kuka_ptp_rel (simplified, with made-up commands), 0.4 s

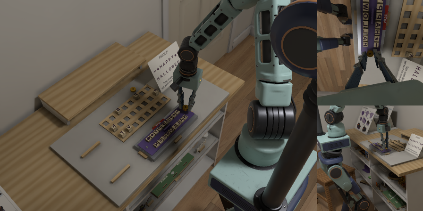R joints 51 34 41 129 -44 31 -84, 382 -98 84, 0 0 -100, 95 31 0, 24. Torso joints 392. Base. Camera -126 626 1095, 44 -49 -76, -76 -65 -2

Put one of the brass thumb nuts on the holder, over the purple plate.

PTP_REL {A1 -0.47, A2 0.53, A3 -0.61, A4 -0.23, A5 -0.51, A6 -0.28, A7 0.33}
GRIP(14.1)
